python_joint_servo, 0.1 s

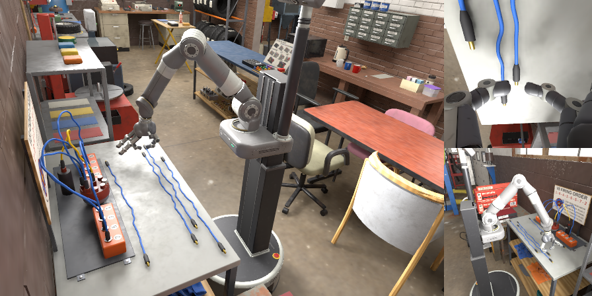R joints 7 38 -25 115 19 28 -60, 512 -262 51, 8 -13 -99, 99 8 7, 22, tips 0 -24 158, 30 125 156, 0 21 160, -30 125 157. Torso joints 845. Base. Camera 764 1181 904, -39 -77 -50, -91 41 7
arm.servo_j([0.116, 0.661, -0.436, 2.006, 0.324, 0.490, -1.047])
arm.gripper.move(0.022)
arm.move_thumb(0.000, -0.024, 0.158)
arm.move_index(0.030, 0.125, 0.156)
arm.move_middle(0.000, 0.021, 0.160)
arm.move_ring(-0.030, 0.125, 0.157)
torso.move(0.845)
base.move(0.000, 0.000, 0.000)

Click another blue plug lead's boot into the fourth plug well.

arm.servo_j([0.134, 0.679, -0.413, 2.002, 0.333, 0.469, -1.061])
arm.move_thumb(0.000, -0.025, 0.158)
arm.move_index(0.030, 0.126, 0.156)
